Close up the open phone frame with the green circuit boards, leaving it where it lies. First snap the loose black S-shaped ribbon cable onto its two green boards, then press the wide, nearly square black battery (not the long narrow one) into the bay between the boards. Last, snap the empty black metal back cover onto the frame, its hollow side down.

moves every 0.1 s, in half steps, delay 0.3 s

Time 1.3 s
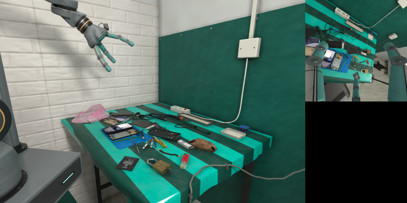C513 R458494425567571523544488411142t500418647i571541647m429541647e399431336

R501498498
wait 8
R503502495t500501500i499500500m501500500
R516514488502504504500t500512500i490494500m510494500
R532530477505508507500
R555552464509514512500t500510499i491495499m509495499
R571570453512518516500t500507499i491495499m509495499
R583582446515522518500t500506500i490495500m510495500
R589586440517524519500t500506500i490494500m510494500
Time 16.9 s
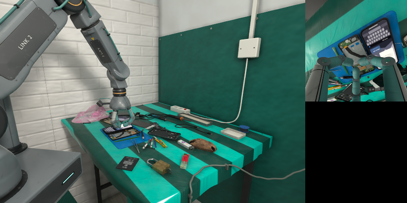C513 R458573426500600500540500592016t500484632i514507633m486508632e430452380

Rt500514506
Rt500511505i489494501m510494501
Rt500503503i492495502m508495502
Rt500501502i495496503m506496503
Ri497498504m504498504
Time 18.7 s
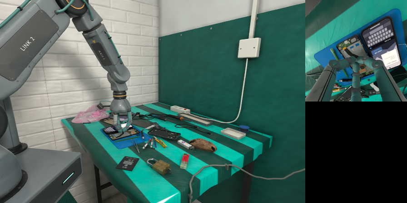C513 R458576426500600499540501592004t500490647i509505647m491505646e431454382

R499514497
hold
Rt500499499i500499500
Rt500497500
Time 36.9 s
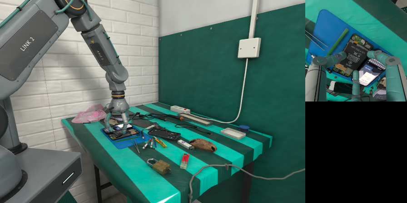C513 R456576428500600500440500580060t500464646i535519646m466519646e430454383

R501514498
R501512498
hold
hold
hold
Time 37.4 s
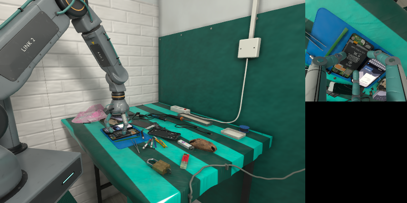C513 R456577428500600500440500580060t500464646i535519646m466519646e430455383

hold
Rt500494500i505503500m495503500
hold
Rt500493500
Ri505503500m495503500
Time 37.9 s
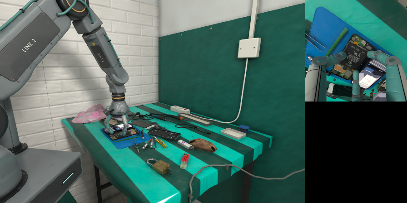C513 R456578428500600500440500580060t500464646i535519646m466519646e430455384

Rt500499500i502501500m494504500
Rt500501500i500501500
Ri499500500
Rm500501501
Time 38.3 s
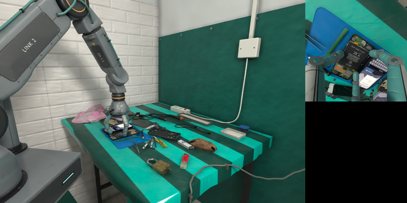C513 R456578428500600500440500580072t500457646i540522646m461522646e430455384

Rm504499501
hold
Rm506497500
Rm503498499
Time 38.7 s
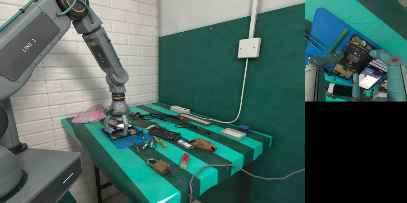C513 R456578428500600500440500580074t500458646i540523646m458524647e430455384

Rm501498499
Rm499500499
Rt500504500i496498500m504497500
R503492495m504498500
R509484492t500504500i496498500
R515480486t500504500i496498500m504498500
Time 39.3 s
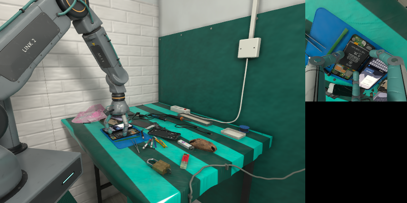C513 R456578428500600500440500580071t500459646i540523646m463521646e430455384

R519482483t500504500i496498500m499501500
R515488486t500504500i496498500
R510492490t500504500i496498500m498501500
Rt500504500i496498500
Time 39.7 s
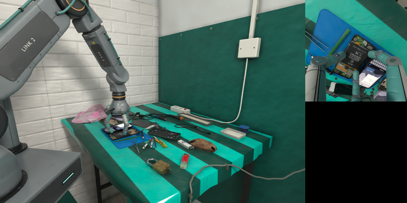C513 R457577427500600500440500580061t500463646i535520646m467519646e430454383

Rt500504500i496498500
Rt500504500i496498500
Rt500504500i496498500
Rt500504500i496497500
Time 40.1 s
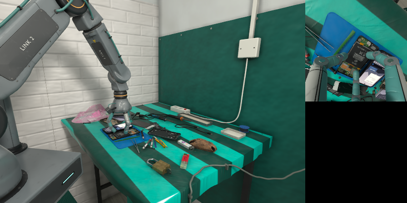C513 R459575426500600500440500580056t500468646i532518646m466520646e431454381

Rt500504500i496497500
Rt500504500i496497500
Rt500504500i496498500
Rt500505500i494497500m506496500
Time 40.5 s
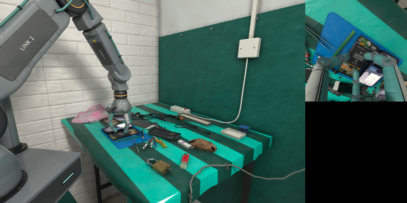C513 R459575425500600500440500580049t500473646i526516646m466520646e431454381

Rt500513500i489494501m510494503
Rt500512501i489493501m510494504
Ri490494500m511494503
Rt500503500m515492499
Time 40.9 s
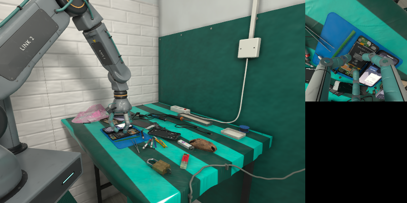C513 R459575426500600500440500580041t500479646i522512646m467519646e431454381

Rm516491497
hold
hold
hold
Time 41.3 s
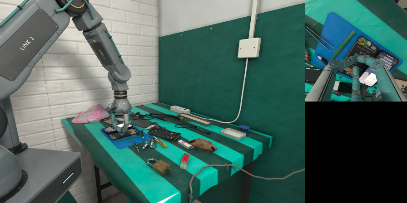C513 R459575426500600500440500580014t500490647i510506647m480512650e431454381

hold
R500510500
R500518500
R499522497
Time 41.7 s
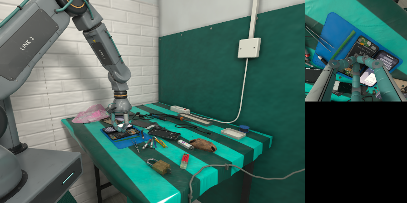C513 R459575426500600500440500580004t500490647i509505647m491505647e431454381

R499518497
R498510496
R496506495
R494508494
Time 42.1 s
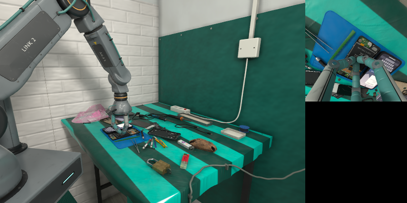C513 R459578426500600500440500580004t500490647i509505647m491505647e432455382

R494510494i500501500
R496516495i500501501m500501500
R496520495t500499501i501502501
R496526495i502502502m499502500
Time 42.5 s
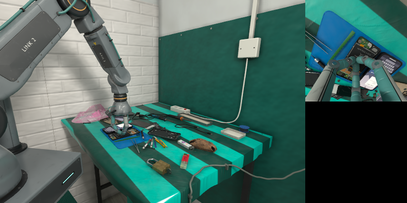C513 R459578425500600501440500580003t500490646i508504646m492504647e432455382

R498532496t500498502i503503503
R498532496
Rt500498501i502500501m500500501
Rt500496502i504500502m500500502
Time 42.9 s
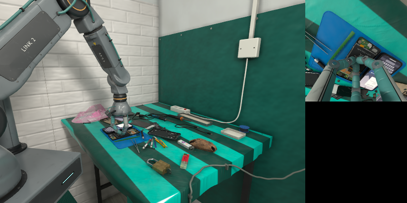C513 R459579425501600501440500580002t500491646i507505646m492505646e432455383

R498532496t500495502i505500503m500500503
Rt500494503i506500504
Rt500494504i507501505
Ri507502505m499502504
hold
R498532495t500499500i502503501m498503500
R497522494t500500499i502505500m496505499
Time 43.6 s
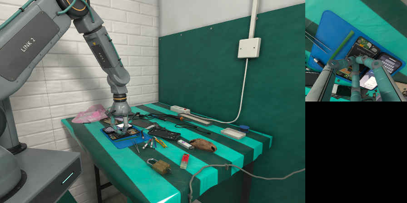C513 R459578426501600501440500580002t500490646i508503646m493503646e432455383

R497510494i503507500m495507498
R498492495i504507502m494507500
R498476496t500497503i505506504m495506502
R498456496t500496504i506505506m499500503
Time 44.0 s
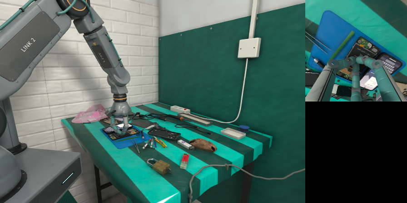C513 R459579425501600501440500580002t500491645i508505645m492505645e432455383

R499446497t500500501i499496500m504495501
R499456497t500501499
hold
hold
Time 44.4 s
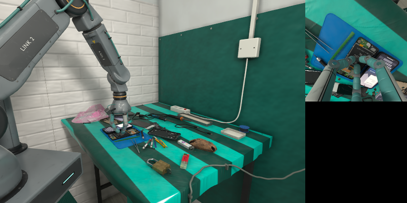C513 R459575425500600500440500580014t500489648i513511649m487510647e431454381

hold
hold
hold
hold
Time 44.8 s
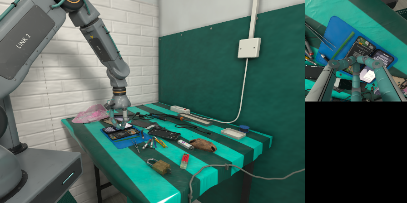C513 R459571425500600500440500580004t500490647i509505647m491505647e429451379

hold
R501500498
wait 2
R501520498
R501538498
R501544498
R499538497
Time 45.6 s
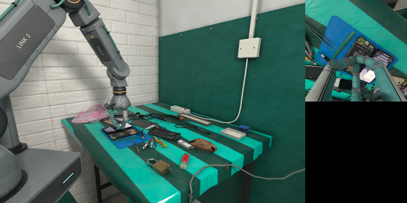C513 R459571425500600500440500580004t500490647i509505647m492505647e430451379

R498526499
R497516501
R495508504
R494502506
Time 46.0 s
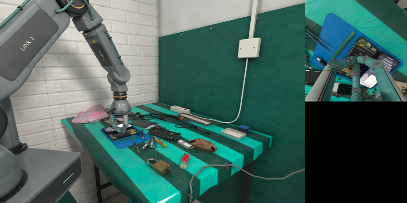C513 R459577425500600500440500580004t500490647i509505647m492505647e431454382

R495494504
R497482501i499501501
R502462497t500501501
R505448491i499500500
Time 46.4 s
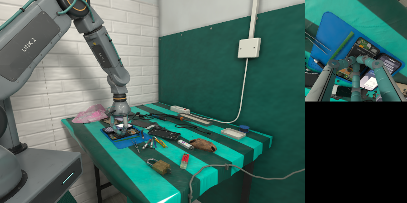C513 R458579425500600500440500580004t500490646i509505646m492505646e432455383

R505456491i500500499
Rt500500499
Ri501500500
hold
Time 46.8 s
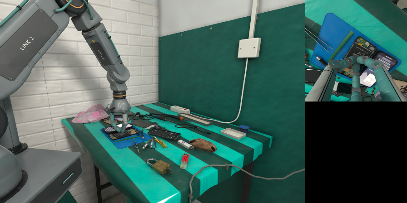C513 R458574425500600500440500580003t500491647i508505647m492505646e430453381

hold
hold
R505486498506498497500t500488500i510506500m489506500
R511476497512494491500t500476500i521512500m479512500
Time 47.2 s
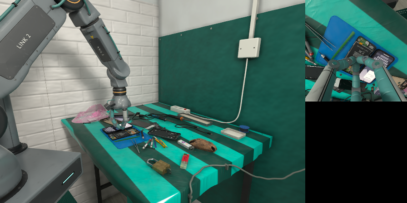C513 R459571425500600500440500580003t500491646i509505647m492505646e430451379

R521466496522492482500t500466500i530517500m470517500
R526464494529490477500t500463500i534519500m466519500
R533464494534488473500t500474500m475514500
R542466494535486471500
R560468495529482468500
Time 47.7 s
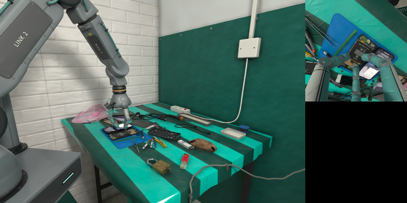C513 R460569425504600505438498578044t500468647i526515647m475515647e428449376

R584472495523478467500
R606480496513474468500t500499500
R624492497502470471500
R633508497489470480500
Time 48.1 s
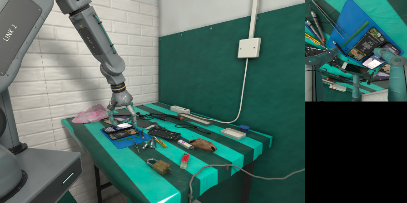C513 R466564425516596522433494574097t500443647i549528647m451528647e426444368

R631522496479472488500
R610532496481478494500
R585534495487482495500
R552524497
